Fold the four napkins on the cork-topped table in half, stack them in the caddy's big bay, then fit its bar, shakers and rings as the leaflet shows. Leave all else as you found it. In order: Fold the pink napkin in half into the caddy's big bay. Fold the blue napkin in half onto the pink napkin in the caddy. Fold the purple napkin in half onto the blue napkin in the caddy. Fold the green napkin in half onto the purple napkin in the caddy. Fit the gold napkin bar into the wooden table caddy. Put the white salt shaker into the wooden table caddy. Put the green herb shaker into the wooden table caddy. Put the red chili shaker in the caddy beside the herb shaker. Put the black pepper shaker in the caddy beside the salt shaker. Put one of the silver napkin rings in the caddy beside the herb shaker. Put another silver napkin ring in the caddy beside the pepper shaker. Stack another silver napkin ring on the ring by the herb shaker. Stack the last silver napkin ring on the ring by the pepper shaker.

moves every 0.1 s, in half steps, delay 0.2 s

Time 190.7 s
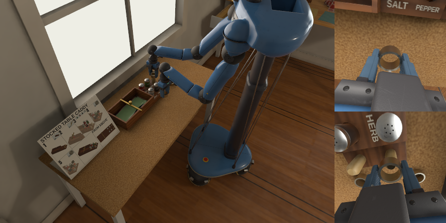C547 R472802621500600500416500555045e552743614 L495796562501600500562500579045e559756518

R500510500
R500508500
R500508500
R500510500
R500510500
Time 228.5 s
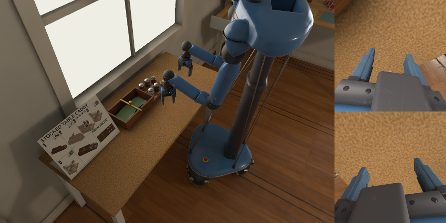C547 R533795623500600500427500569094e608760608 L501796542500600500598500520062e570759508

hold
hold
hold
hold
hold
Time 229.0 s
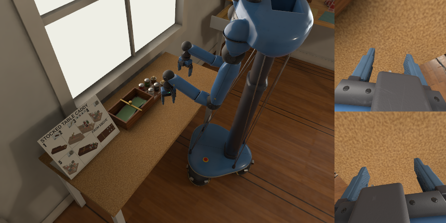C547 R533795623500600500427500569094e608760608 L501796542500600500598500520062e570759508

done
